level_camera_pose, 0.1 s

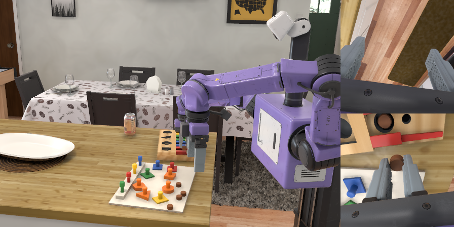R 78 666 1688, 0 100 -1, 100 0 4, 21. L 82 453 1030, 0 100 0, 13 0 -99, 94. Base. Camera 757, 1 29 96, 100 -2 0
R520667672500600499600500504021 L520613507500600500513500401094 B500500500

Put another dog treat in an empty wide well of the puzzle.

R519667693500600500600500502000
